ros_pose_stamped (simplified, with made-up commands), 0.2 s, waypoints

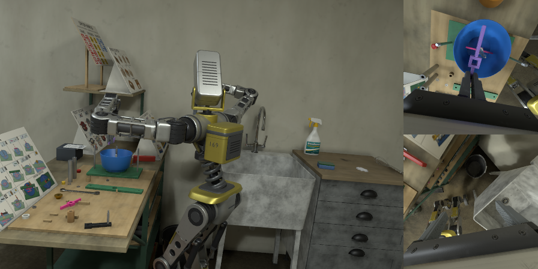R 308 -349 298, 0 0 -100, 0 -100 0, 110. L 461 213 193, -1 0 -100, -81 -59 1, 5. Base. Camera -757 1244 580, 54 -82 -20, -82 -56 9
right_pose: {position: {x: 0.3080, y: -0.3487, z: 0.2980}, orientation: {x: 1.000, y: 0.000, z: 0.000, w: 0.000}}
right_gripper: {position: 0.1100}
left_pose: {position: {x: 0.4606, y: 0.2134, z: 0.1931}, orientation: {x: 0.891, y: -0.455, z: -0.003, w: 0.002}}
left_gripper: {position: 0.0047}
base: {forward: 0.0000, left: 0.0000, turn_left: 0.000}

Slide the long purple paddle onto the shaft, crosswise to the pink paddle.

left_pose: {position: {x: 0.4555, y: 0.2047, z: 0.1911}, orientation: {x: 0.891, y: -0.454, z: -0.002, w: 0.002}}
left_gripper: {position: 0.0002}
base: {forward: 0.0001, left: 0.0000, turn_left: 0.000}
